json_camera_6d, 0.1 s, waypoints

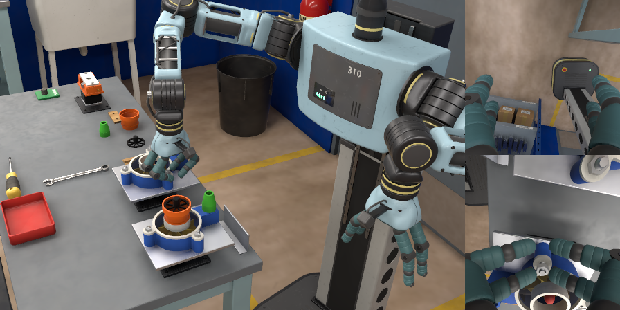R -143 55 1270, -3 84 54, -79 32 -53, 12, tips 19 -14 109, 19 14 109, -19 14 109, -19 -14 109. L 261 168 930, -3 84 54, -64 -43 63, 112, tips 19 66 131, 19 -66 131, -19 -66 131, -19 66 131. Base. Camera 1682, 3 -84 -54
{"right": {"position": [-0.143, 0.055, 1.270], "rotation": [0.618, 0.444, -0.649, -0.785, 0.316, -0.532], "gripper": 0.012, "thumb": [0.019, -0.014, 0.109], "index": [0.019, 0.014, 0.109], "middle": [-0.019, 0.014, 0.109], "ring": [-0.019, -0.014, 0.109]}, "left": {"position": [0.261, 0.168, 0.930], "rotation": [-0.768, 0.329, -0.549, -0.639, -0.435, 0.634], "gripper": 0.112, "thumb": [0.019, 0.066, 0.131], "index": [0.019, -0.066, 0.131], "middle": [-0.019, -0.066, 0.131], "ring": [-0.019, 0.066, 0.131]}, "base": [0.000, 0.000, 0.000]}

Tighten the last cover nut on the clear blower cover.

{"right": {"position": [-0.136, 0.046, 1.283], "rotation": [0.993, -0.032, 0.112, 0.111, 0.542, -0.833], "gripper": 0.011, "thumb": [0.019, -0.014, 0.108], "index": [0.019, 0.014, 0.109], "middle": [-0.019, 0.014, 0.109], "ring": [-0.019, -0.015, 0.109]}, "left": {"position": [0.261, 0.167, 0.930], "rotation": [-0.768, 0.328, -0.549, -0.639, -0.434, 0.635], "gripper": 0.112, "thumb": [0.019, 0.066, 0.131], "index": [0.019, -0.066, 0.131], "middle": [-0.019, -0.066, 0.131], "ring": [-0.019, 0.066, 0.131]}, "base": [0.001, 0.000, 0.000]}
